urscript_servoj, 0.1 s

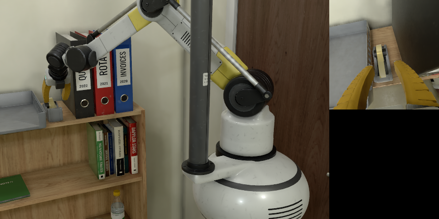R joints -38 50 123 -27 60 45, 728 419 410, 64 0 -77, 1 -100 1, 53. Torso joints 290. Camera -903 702 880, 86 -40 -31, -43 -91 -1
servoj([-0.6661, 0.8751, 2.1457, -0.4713, 1.0451, 0.7849])
rq_move(133)
set_torso([0.290])

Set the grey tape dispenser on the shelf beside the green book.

servoj([-0.6389, 0.9456, 2.1182, -0.4630, 1.0296, 0.7685])
